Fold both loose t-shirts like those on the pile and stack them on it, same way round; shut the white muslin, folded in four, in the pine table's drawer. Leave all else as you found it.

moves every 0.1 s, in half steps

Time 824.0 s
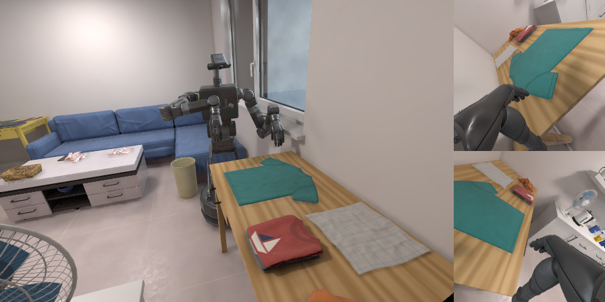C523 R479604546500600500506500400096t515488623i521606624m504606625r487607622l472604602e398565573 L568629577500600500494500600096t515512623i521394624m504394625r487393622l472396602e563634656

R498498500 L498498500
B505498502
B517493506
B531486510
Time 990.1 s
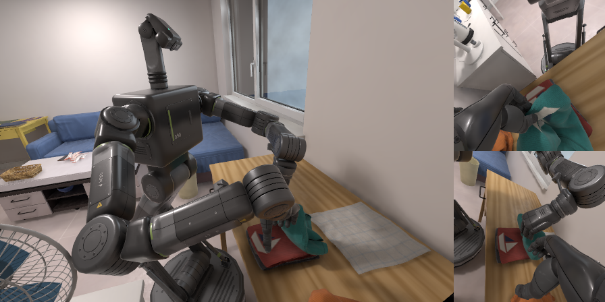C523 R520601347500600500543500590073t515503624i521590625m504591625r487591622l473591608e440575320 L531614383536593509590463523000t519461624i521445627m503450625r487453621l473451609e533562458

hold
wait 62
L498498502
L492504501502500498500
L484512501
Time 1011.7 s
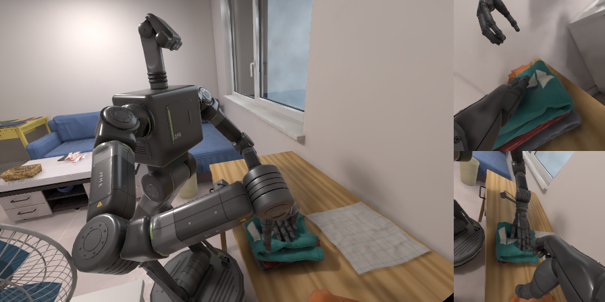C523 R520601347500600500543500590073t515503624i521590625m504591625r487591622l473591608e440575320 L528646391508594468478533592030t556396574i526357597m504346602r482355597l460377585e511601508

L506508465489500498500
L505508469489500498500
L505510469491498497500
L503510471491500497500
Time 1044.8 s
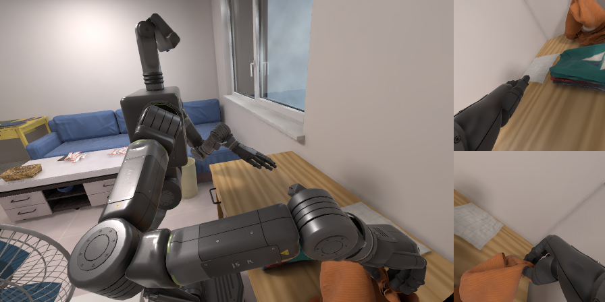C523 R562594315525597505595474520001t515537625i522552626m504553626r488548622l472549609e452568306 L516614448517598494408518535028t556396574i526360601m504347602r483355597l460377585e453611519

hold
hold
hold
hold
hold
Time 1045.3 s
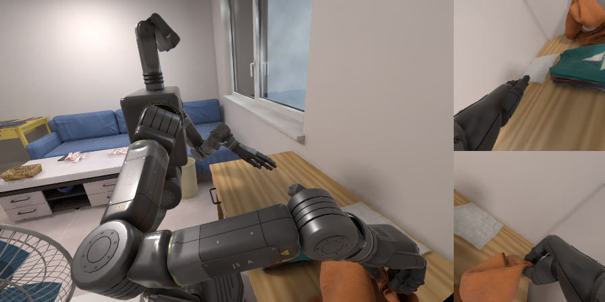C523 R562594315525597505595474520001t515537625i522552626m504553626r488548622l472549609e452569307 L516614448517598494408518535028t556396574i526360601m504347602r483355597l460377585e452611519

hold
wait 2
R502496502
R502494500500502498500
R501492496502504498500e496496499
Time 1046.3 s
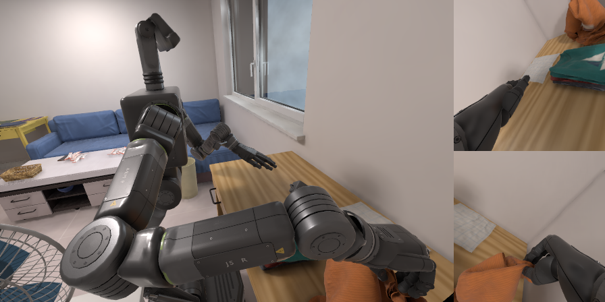C523 R563589311530595504595470512001t515537625i522552626m504553626r488548622l472549609e450566306 L516613448517598494408518535028t556396574i526360601m504347602r483355597l460377585e452611519

R505464479500516490500e487476492
R505458479500516490500e484470490
R505452479500516488500e486466490
R505446479500516486500e486462490
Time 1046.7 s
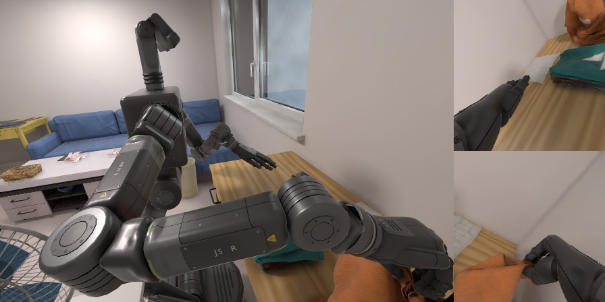C523 R564581306538593501593462501001t515537625i522552626m504553626r488548622l472549609e447560304 L516614448517598494408518535028t556396574i526360601m504347602r483355597l460377585e452611519

R505438481499514484500e487464492
R505432481497512484500e487460492
R503426481497512484500e483460493
R499422482499510482500e485460494
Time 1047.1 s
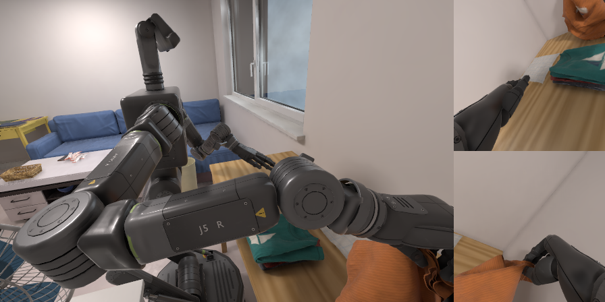C523 R565567301548588496587452493001t515537625i522552626m504553626r488548622l472549609e444552302 L516614448517598494408518535028t556396574i526360601m504347602r483355597l460377585e452611519

R498416486499508480500e485462496
R498412486497506480500e485456496
R498408490497506480500e485452496
R497410496497504482500e486450498 Le500502498
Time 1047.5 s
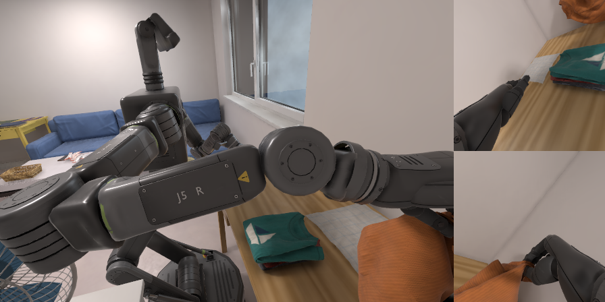C523 R564549298559580493579440490001t515537625i522552626m504554626r488548622l472549609e441543301 L516614448517598494408518535028t556396574i526360601m504347602r483355597l460377585e452611519

R499410504499502482500e488450500 Le500502498
R500414510499498482500e488450502
R503416518497496482500e492448503
R504420524497494484500e495446505
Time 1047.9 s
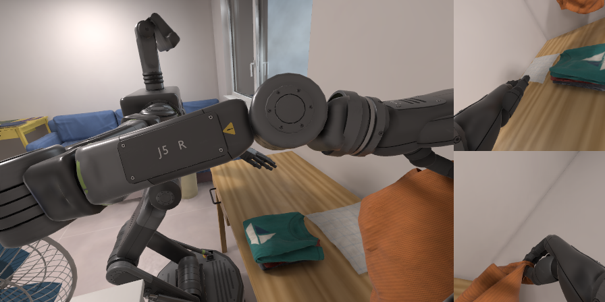C523 R565531300569572492572431492000t515538625i522552626m504554626r488548622l472549609e439533302 L516614448517598494408518535028t556396574i526360601m504347602r483355597l460377585e452611519

R507426531497494484500e499448506
R507430533499494484500e495452507
R508436537500492486500e497452509
R507438541500490486500e500450510
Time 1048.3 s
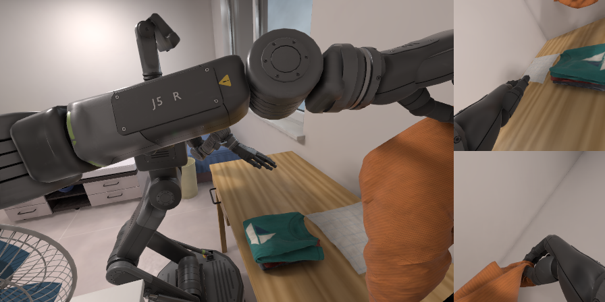C523 R566517307576565496565424496000t515538625i522553626m504554626r488548622l472549609e438523303 L516614448517598494408518535028t556396574i526360601m504347602r483355597l460377585e452611519

R510442547500488486500e504450512
R511440555500486486500e504454512
R510438565499484484500e510460511
R512436577499482484500e513470508
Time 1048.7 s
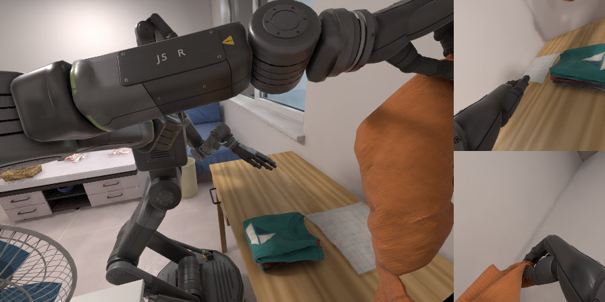C523 R568505318582557504556418503000t515538625i522553626m504554626r488548622l472549609e439513305 L516614448517598494408518535028t556396574i526360601m504347602r483355597l460377585e452611519

R511442581502480486500e519482503
R510452577502482488500e522494498
R509462565502484488500e522502497
R507472554500486490500e519510495
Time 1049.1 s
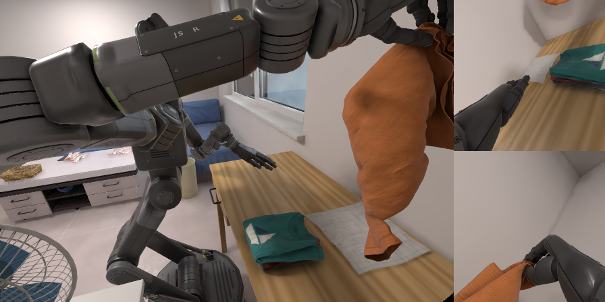C523 R570496333586549514548413508000t515538625i522553626m504554626r488548622l472549609e443511306 L516614448517598494408518535028t556396574i526360601m504347602r483355597l460377585e452611519

R504480540501488494500e516508497
R502488526501494496500e510504498
R502494514e504502499
Re502500500
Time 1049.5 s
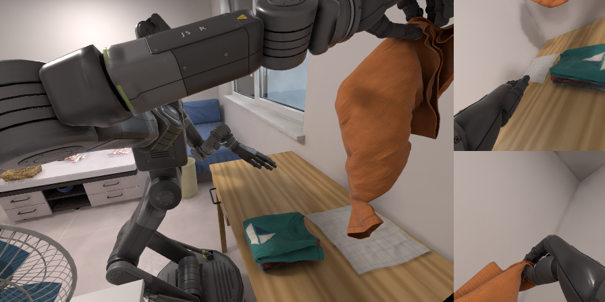C523 R570494337586547518546412509000t515538625i522553626m504554626r488548622l472549609e445512305 L516614448517598494408518535028t556396574i526360601m504347602r483355597l460377585e452611519

hold
hold
hold
hold
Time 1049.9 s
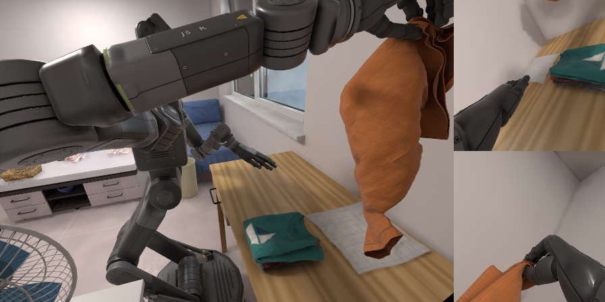C523 R570494337586547518546412509000t515538625i522553626m504554626r488548622l472549609e445511305 L516614448517598494408518535028t556396574i526360601m504347602r483355597l460377585e452611519

hold
hold
R503498504
hold
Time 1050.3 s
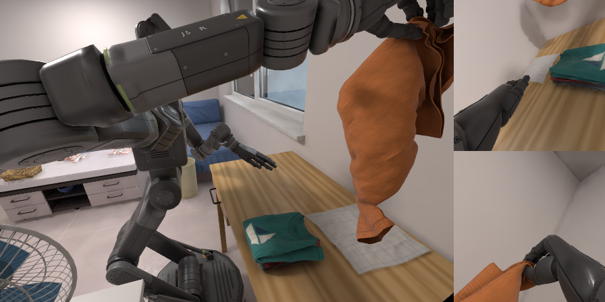C523 R570494337586547518546412509000t515538625i522553626m504554626r488548622l472549609e446512305 L516614448517598494408518535028t556396574i526360601m504347602r483355597l460377585e452611519

hold
hold
hold
hold
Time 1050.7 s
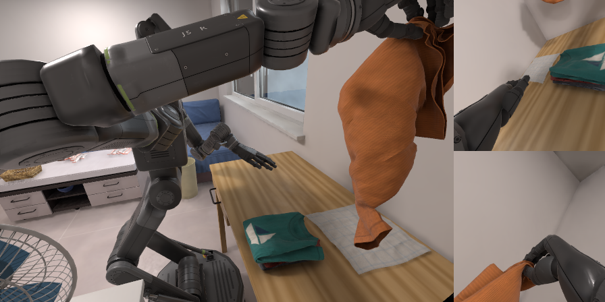C523 R570494337586547518546412509000t515538625i522553626m504554626r488548622l472549609e446512305 L516614448517598494408518535028t556396574i526360601m504347602r483355597l460377585e452611519

hold
hold
hold
hold
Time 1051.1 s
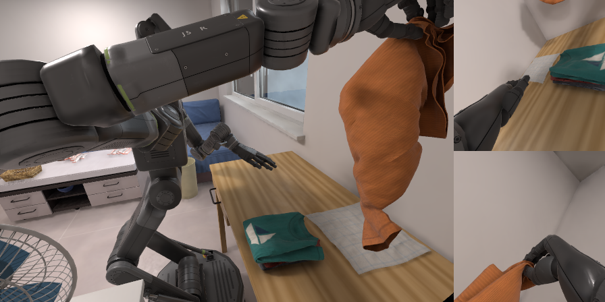C523 R570494337586547518546412509000t515538625i522553626m504554626r488548622l472549609e446512305 L516614448517598494408518535028t556396574i526360601m504347602r483355597l460377585e452611519

hold
hold
hold
hold
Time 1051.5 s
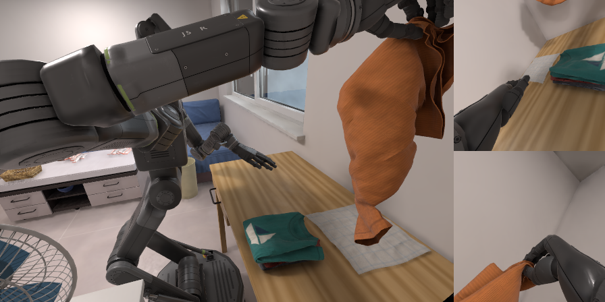C523 R570494337586547518546412509000t515538625i522553626m504554626r488548622l472549609e446512305 L516614448517598494408518535028t556396574i526360601m504347602r483355597l460377585e452611519

hold
hold
hold
hold
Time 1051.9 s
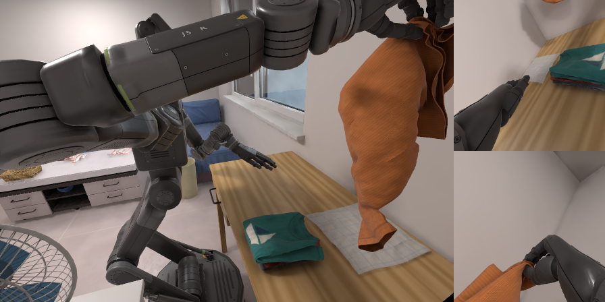C523 R570494337586547518546412509000t515538625i522553626m504554626r488548622l472549609e446512305 L516614448517598494408518535028t556396574i526360601m504347602r483355597l460377585e452611519

hold
hold
hold
hold
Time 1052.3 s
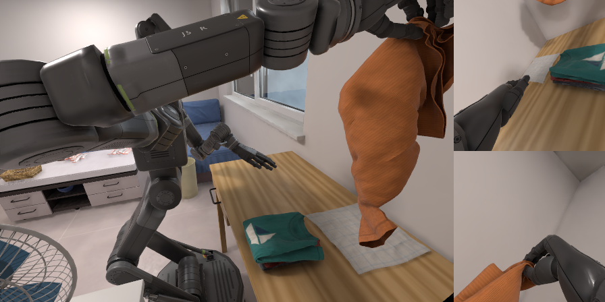C523 R570494337586547518546412509000t515538625i522553626m504554626r488548622l472549609e446512305 L516614448517598494408518535028t556396574i526360601m504347602r483355597l460377585e452611519

hold
hold
hold
hold
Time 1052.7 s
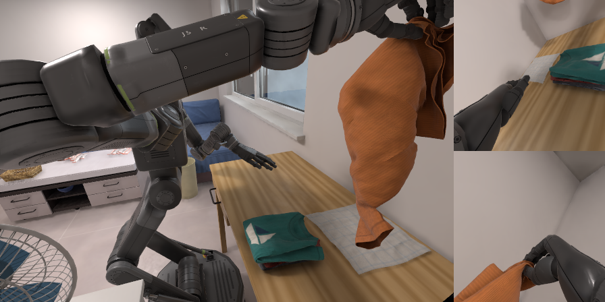C523 R570494337586547518546412509000t515538625i522553626m504554626r488548622l472549609e446512305 L516614448517598494408518535028t556396574i526360601m504347602r483355597l460377585e452611519

hold
hold
hold
hold
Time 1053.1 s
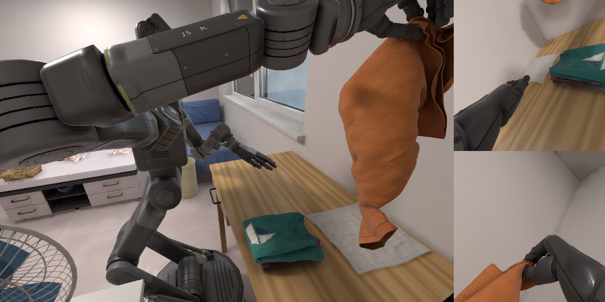C523 R570494337586547518546412509000t515538625i522553626m504554626r488548622l472549609e446512305 L516614448517598494408518535028t556396574i526360601m504347602r483355597l460377585e452611519

hold
hold
hold
hold
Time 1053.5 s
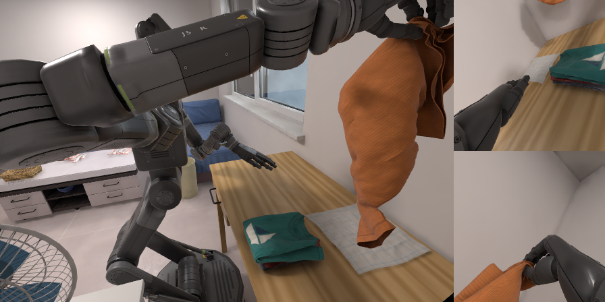C523 R570494337586547518546412509000t515538625i522553626m504554626r488548622l472549609e446512305 L516614448517598494408518535028t556396574i526360601m504347602r483355597l460377585e452611519

hold
hold
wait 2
B498503501
B493512502
